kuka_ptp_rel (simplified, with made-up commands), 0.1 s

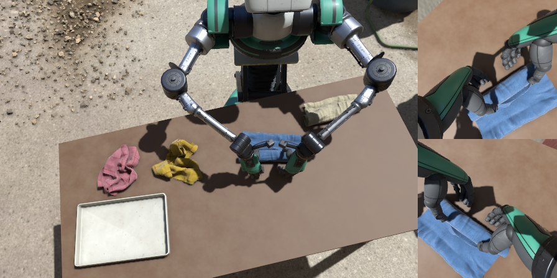R joints 90 36 -96 87 92 -63 49, 504 -54 837, -55 24 -80, 84 18 -52, 56, tips 15 11 125, 21 82 125, 4 81 125, -13 82 122, -27 83 110. L joints 97 33 -105 85 99 -59 49, 507 44 838, -55 -23 -80, -83 17 53, 60, tips 15 -10 124, 21 -84 125, 4 -85 126, -13 -84 121, -27 -85 109. Torso joints 227. Base. Camera 1014 -164 2154, -42 -7 -91, 0 100 -7

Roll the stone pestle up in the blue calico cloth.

R: PTP_REL {A1 0.29, A2 1.53, A3 -0.65, A4 3.45, A5 -4.21, A6 2.26, A7 2.80}
R: GRIP(54.3)
L: PTP_REL {A1 0.82, A2 1.49, A3 -1.07, A4 3.65, A5 -4.53, A6 2.67, A7 3.39}
L: GRIP(58.5)
L: SET_index({index_x 0.0, index_y 1.1, index_z 0.3})
